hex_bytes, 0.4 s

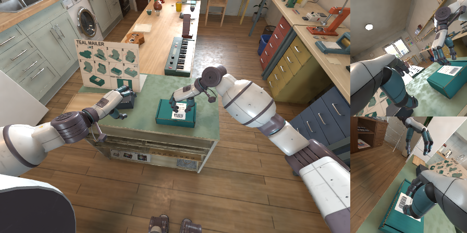R 35 582 451, -2 100 1, -99 -2 14, 31, tips 21 32 153, 30 84 154, 6 84 154. L -222 510 421, 26 82 51, -37 57 -73, 86, tips 21 -5 153, 30 -111 155, 5 -111 154. Base. Head 8 55. Camera 1503, 0 82 57, 100 0 0

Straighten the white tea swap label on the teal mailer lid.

79B4376AE6DF7F0901BBC800800800800800800800800800800800800800800800467800800800800800800800800800800800800800800
